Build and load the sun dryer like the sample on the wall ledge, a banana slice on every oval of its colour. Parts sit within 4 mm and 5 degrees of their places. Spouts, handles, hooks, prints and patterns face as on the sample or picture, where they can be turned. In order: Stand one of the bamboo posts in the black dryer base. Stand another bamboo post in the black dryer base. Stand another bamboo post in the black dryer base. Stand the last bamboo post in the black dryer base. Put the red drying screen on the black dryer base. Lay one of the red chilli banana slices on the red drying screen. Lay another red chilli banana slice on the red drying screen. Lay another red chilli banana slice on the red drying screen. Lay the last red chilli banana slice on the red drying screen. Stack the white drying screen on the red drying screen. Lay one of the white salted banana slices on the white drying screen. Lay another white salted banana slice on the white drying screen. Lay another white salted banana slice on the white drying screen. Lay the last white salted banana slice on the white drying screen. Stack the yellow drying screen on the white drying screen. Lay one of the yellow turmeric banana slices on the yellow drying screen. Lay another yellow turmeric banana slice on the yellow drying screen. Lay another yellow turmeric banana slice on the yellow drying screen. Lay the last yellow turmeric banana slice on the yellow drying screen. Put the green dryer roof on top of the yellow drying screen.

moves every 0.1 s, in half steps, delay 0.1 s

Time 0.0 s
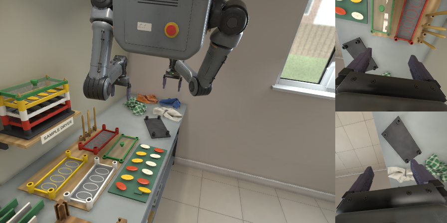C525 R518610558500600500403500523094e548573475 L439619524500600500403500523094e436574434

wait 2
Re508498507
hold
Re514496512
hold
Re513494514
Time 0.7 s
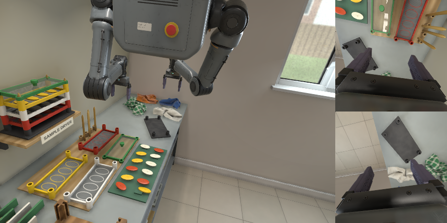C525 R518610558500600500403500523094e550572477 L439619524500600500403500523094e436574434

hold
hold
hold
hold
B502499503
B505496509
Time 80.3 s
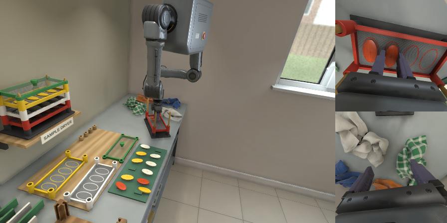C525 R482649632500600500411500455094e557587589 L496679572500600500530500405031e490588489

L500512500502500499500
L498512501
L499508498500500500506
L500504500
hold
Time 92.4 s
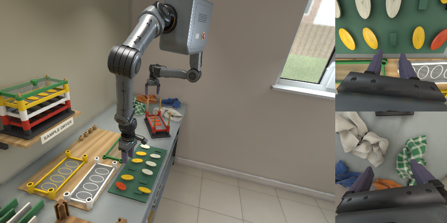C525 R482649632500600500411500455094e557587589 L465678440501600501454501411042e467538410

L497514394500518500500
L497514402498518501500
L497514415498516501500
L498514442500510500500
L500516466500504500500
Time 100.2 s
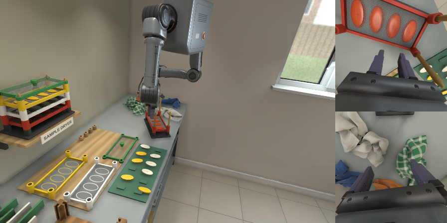C525 R482649632500600500411500455094e557587589 L481662551501600500544500410037e489585463

L425512429500480500487e524486455
L440514410499480503500e525480445
L446514404499480503500e537476446
L455512404500480500500e544476456
L455512404500480500500
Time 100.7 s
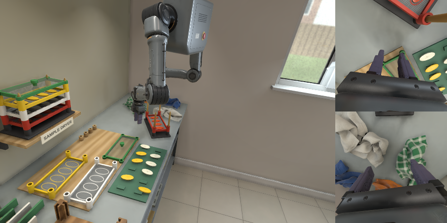C525 R482650632500600500411500455094e557587589 L462666525501600500562500422024e499580450

L456512401500480500500
L458512402500480500500
L458510402498482501500
L456510401498482501500e529490498
L456512401500480500500e520494503
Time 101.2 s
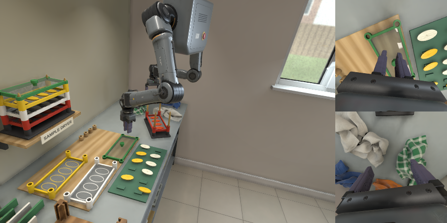C525 R482649632500600500411500455094e557587589 L452669500500600500574500433024e512575448

L457512400500480500500
L458512402498480501500
L458512402498482501500
L458512402500482500500e482508501
L458512402500480500500e472508495
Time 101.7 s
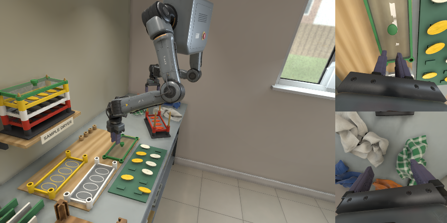C525 R482650632500600500411500455094e557587589 L440672473500600501585500448024e513576450

L457510400500480500500e467506490
L456510401500482500500
L457512400498482501500
L457512400498480501500
L458514402500480500500
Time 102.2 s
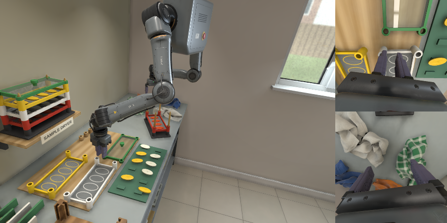C525 R482649632500600500411500455094e557587589 L429675445500600500594500465024e501578447

L459518404500482500500
L463522411498484501500
L468522424498484501500
L475516445500488500500
L484510463500492500500
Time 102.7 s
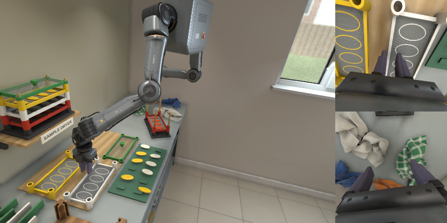C525 R482649632500600500411500455094e557587589 L419681423500600501598500479024e485576442

L494504481
hold
hold
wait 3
L499502503
hold
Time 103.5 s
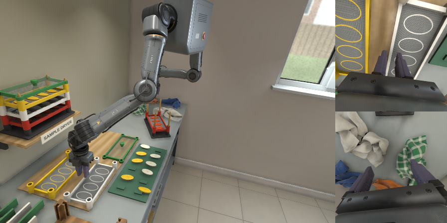C525 R482650632500600500411500455094e557587589 L418681421500600501598500481024e484576441

hold
hold
L500518500
L500534500
L500534500
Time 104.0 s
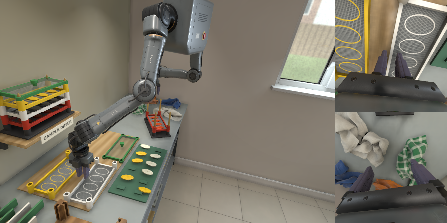C525 R482649632500600500411500455094e557587589 L418686421500600501598500481024e481576442

L500526500
L500514500
L500504500
hold
L500500500500500500476
L500500500
hold
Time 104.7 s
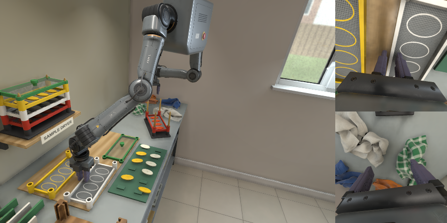C525 R482650632500600500411500455094e557587589 L418689421500600501598500481024e479576443

hold
hold
hold
hold
hold
L500472500
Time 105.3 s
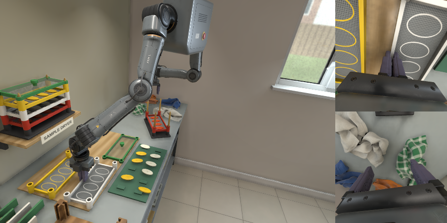C525 R482649632500600500411500455094e557587589 L418688421500600501598500481007e479576443

L503442505e540494485
L515434519499510498500
L525440539499522498500
L538456557500530500500
L545470567502534499500
